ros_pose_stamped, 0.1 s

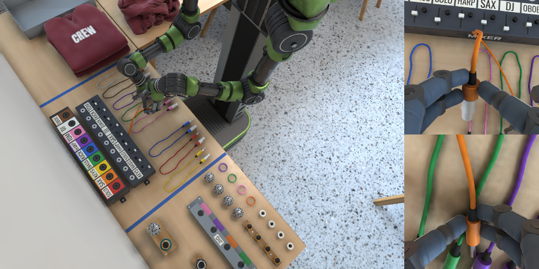R 403 -155 767, -6 -3 -100, 40 -92 1, 7, tips 0 -12 144, 12 11 146, -12 13 146. L 478 -19 943, 46 0 -89, 0 -100 0, 9, tips 0 14 144, 12 -10 147, -12 -14 145. Base. Camera 695 475 2020, -29 -22 -93, -77 63 9
right_pose: {position: {x: 0.4030, y: -0.1547, z: 0.7665}, orientation: {x: 0.979, y: 0.203, z: -0.031, w: 0.011}}
right_gripper: {position: 0.0069}
right_thumb: {thumb_x: 0.0000, thumb_y: -0.0120, thumb_z: 0.1442}
right_index: {index_x: 0.0115, index_y: 0.0109, index_z: 0.1457}
right_middle: {middle_x: -0.0115, middle_y: 0.0131, middle_z: 0.1462}
left_pose: {position: {x: 0.4783, y: -0.0193, z: 0.9427}, orientation: {x: 0.971, y: 0.001, z: 0.239, w: 0.001}}
left_gripper: {position: 0.0091}
left_thumb: {thumb_x: 0.0000, thumb_y: 0.0141, thumb_z: 0.1442}
left_index: {index_x: 0.0115, index_y: -0.0099, index_z: 0.1467}
left_middle: {middle_x: -0.0115, middle_y: -0.0143, middle_z: 0.1454}
base: {forward: 0.0000, left: 0.0000, turn_left: 0.000}

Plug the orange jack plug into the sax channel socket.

right_pose: {position: {x: 0.4023, y: -0.1541, z: 0.7698}, orientation: {x: 0.978, y: 0.204, z: -0.033, w: 0.010}}
right_gripper: {position: 0.0003}
right_thumb: {thumb_x: 0.0000, thumb_y: 0.0073, thumb_z: 0.1353}
right_index: {index_x: 0.0115, index_y: -0.0036, index_z: 0.1396}
right_middle: {middle_x: -0.0115, middle_y: -0.0029, middle_z: 0.1396}
left_pose: {position: {x: 0.4813, y: -0.0179, z: 0.9440}, orientation: {x: 0.970, y: 0.001, z: 0.243, w: 0.001}}
left_gripper: {position: 0.0000}
left_thumb: {thumb_x: 0.0000, thumb_y: -0.0047, thumb_z: 0.1353}
left_index: {index_x: 0.0115, index_y: 0.0073, index_z: 0.1386}
left_middle: {middle_x: -0.0115, middle_y: -0.0004, middle_z: 0.1395}
base: {forward: -0.0001, left: -0.0001, turn_left: 0.000}
